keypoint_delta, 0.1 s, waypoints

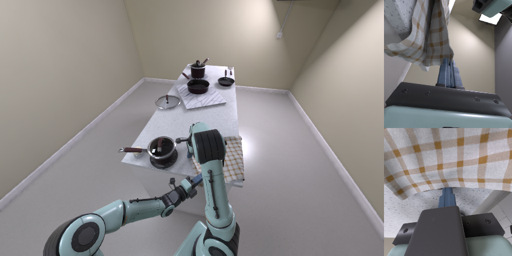R -16 698 469, -18 98 -4, 22 0 -98, 0. L 55 643 306, 76 10 64, 2 -99 13, 2. Camera 1623, 0 69 72, 100 0 0

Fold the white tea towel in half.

R499507499504501499504501499 L500499500499506500499497501
